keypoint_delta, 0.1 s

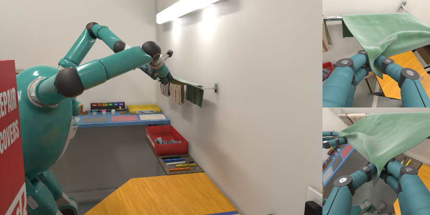R 9 116 1305, 19 49 85, 75 48 -45, 0, tips 0 -5 146, 12 4 147, -12 4 147. L -34 118 1516, 75 56 -36, -28 -23 -93, 0, tips 0 6 147, 12 -4 148, -12 -3 148. Base. Camera 1276, 0 18 98, 100 0 0

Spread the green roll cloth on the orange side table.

R498480499500500500500500500t500518490i500486493m500486493 L499480500t500481490i500515492m500515493
